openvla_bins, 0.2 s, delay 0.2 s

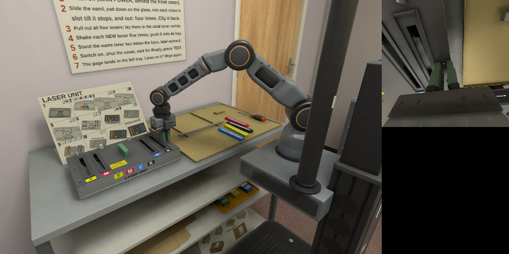R -115 47 948, 4 91 41, 79 -27 54, 11. Base. Camera 495, -4 -91 -40

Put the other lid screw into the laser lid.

128 125 127 128 128 128 29 128 128 128
